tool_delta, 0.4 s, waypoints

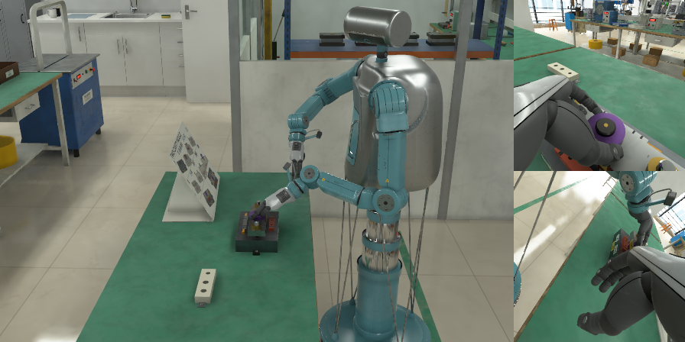R 150 879 2105, 0 100 -2, -19 -2 -98, 44, tips 15 17 125, 24 76 126, 7 77 126. L -5 892 1810, -59 72 35, 53 3 85, 33, tips 17 -14 124, 15 -79 126, 7 -45 63. Base. Camera 983, 0 38 93, 100 1 0

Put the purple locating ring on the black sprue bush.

R500500500500500500501t500500500i500500500m500500500 L501500498500500500506t499504500i500495500m500500500 B500500500
